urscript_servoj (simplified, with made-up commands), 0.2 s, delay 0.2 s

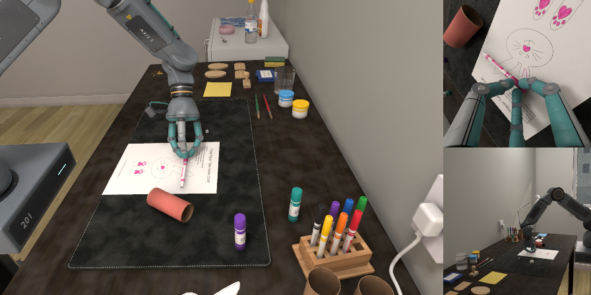R joints -33 48 95 -50 70 -55, 508 159 25, 0 -53 -85, 0 85 -53, 9, tips 0 -14 146, 11 5 145, -10 5 145. Torso joints 419. Camera 615 -456 480, -1 81 -58, 100 -2 -5
servoj([-0.5777, 0.8434, 1.6578, -0.8801, 1.2205, -0.9519])
rq_move(238)
set_thumb([0.000, -0.014, 0.146])
set_index([0.011, 0.005, 0.145])
set_middle([-0.010, 0.005, 0.145])
set_torso([0.419])

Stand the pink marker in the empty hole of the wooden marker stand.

servoj([-0.5760, 0.8493, 1.6591, -0.8809, 1.2123, -0.9460])
rq_move(226)
set_thumb([0.000, -0.016, 0.147])
set_index([0.014, 0.008, 0.147])
set_middle([-0.014, 0.008, 0.147])
